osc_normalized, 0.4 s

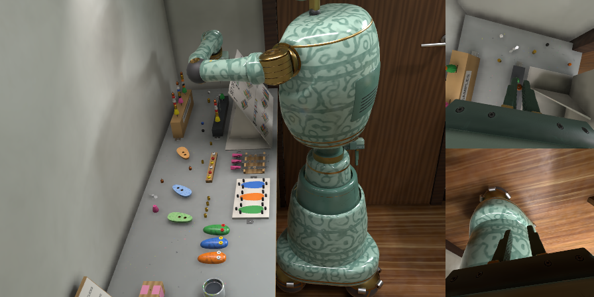R 52 -325 470, -23 30 -93, -80 -60 1, 30. L 565 1 976, 21 -30 -93, -82 -58 0, 11. Base. Camera -776 1351 1866, 59 -58 -56, -75 -66 -11

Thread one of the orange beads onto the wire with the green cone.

[0.000, 0.000, 0.000, 0.000, 0.000, 0.000, 0.45, 0.003, 0.000, -0.044, 0.000, 0.000, 0.000, 1.00, 0.000, 0.000, 0.000]
